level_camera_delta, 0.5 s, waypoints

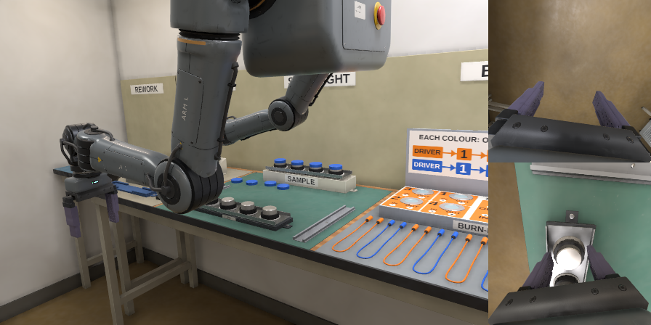R -149 402 1325, 0 100 0, 43 0 90, 65. L -379 318 871, 0 100 0, -58 0 -81, 94. Base. Camera 450, -1 21 98, 100 6 0

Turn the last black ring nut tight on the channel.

R501500500500546500486 L500500499 B500500500
